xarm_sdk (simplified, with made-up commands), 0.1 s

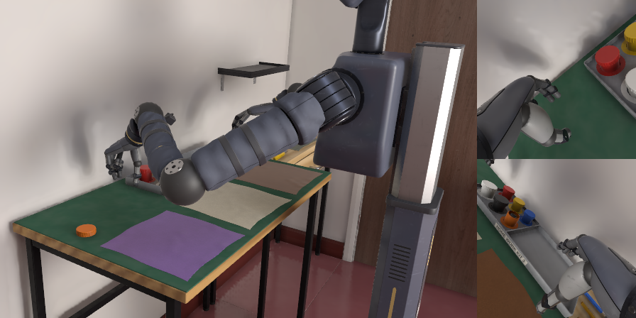R 496 -283 122, 27 13 -96, 87 41 29, 96, tips 15 -12 123, 21 106 124, 4 106 125, -13 107 122, -28 104 102. L 621 219 79, 0 0 -100, -100 7 0, 58, tips 15 -10 124, 24 -83 125, 7 -83 126, -10 -40 66, -22 -39 59. Base. Camera -226 1129 541, 45 -84 -31, -87 -49 5
right.set_servo_cartesian([496.4, -283.1, 122.2, 162.9, 0.0, 115.1])
right.set_gripper_position(850)
right.move_thumb(14.9, -12.1, 123.1)
right.move_index(21.1, 105.7, 124.2)
right.move_middle(4.0, 106.3, 125.3)
right.move_ring(-12.5, 106.7, 121.6)
right.move_little(-28.1, 104.4, 102.2)
left.set_servo_cartesian([621.1, 219.4, 79.3, -179.9, 0.0, -94.1])
left.set_gripper_position(518)
left.move_thumb(14.7, -9.7, 124.0)
left.move_index(24.1, -83.1, 125.3)
left.move_middle(6.6, -83.2, 125.6)
left.move_ring(-9.8, -40.2, 65.7)
left.move_little(-21.5, -39.3, 59.2)
base.move(0.0, 0.0, 0.0)

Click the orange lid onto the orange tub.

right.set_servo_cartesian([496.3, -283.2, 122.2, 162.9, 0.0, 115.1])
right.move_thumb(14.9, -12.0, 123.1)
left.set_servo_cartesian([613.2, 252.7, 75.1, -180.0, 0.0, -92.6])
left.set_gripper_position(520)
left.move_thumb(14.6, -9.8, 124.0)
left.move_index(24.1, -83.3, 125.3)
left.move_middle(6.6, -83.3, 125.5)
left.move_ring(-9.8, -40.4, 65.3)
left.move_little(-21.3, -39.4, 59.1)
